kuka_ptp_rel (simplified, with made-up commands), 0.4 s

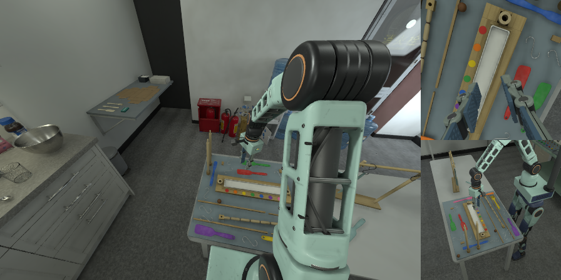R joints -8 29 -2 109 1 41 60, 494 50 1009, 1 0 -100, 82 57 1, 34. Torso joints 456. Base. Camera 2 150 1599, 73 13 -67, 17 -98 0

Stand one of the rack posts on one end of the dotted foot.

PTP_REL {A1 -2.01, A2 -5.04, A3 4.84, A4 -9.51, A5 -3.02, A6 14.49, A7 -11.50}
